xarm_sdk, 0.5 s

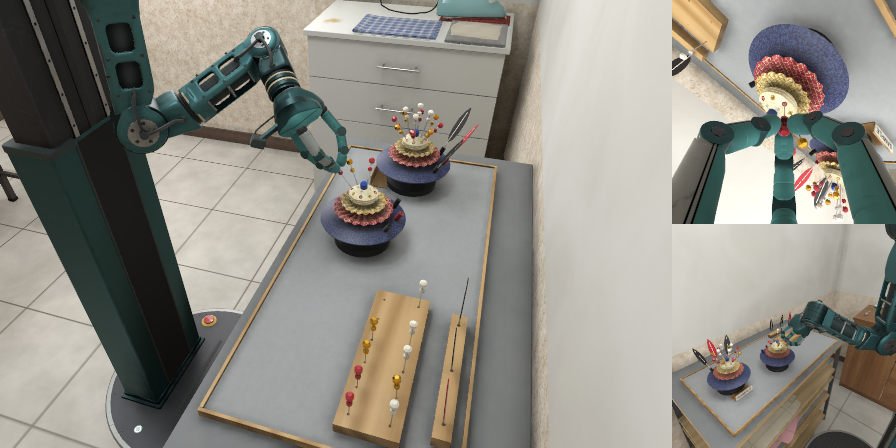R 393 77 180, 59 -2 -80, -20 96 -17, 7, tips 0 -12 152, 11 6 151, -9 5 152. Base. Camera 638 -674 675, -24 74 -63, 95 30 -1
arm.set_servo_cartesian([392.9, 77.5, 180.1, -167.9, 34.7, -161.1])
arm.set_gripper_position(41)
arm.move_thumb(0.0, -12.3, 151.6)
arm.move_index(10.8, 6.2, 151.3)
arm.move_middle(-9.3, 5.3, 151.6)
base.move(0.0, 0.0, 0.0)

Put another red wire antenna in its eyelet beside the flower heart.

arm.set_servo_cartesian([397.9, 77.0, 172.8, -167.9, 34.7, -161.1])
arm.set_gripper_position(0)
arm.move_thumb(0.0, -10.3, 150.6)
arm.move_index(7.8, 4.2, 149.3)
arm.move_middle(-6.3, 3.3, 149.6)
base.move(-0.1, 0.0, 0.0)
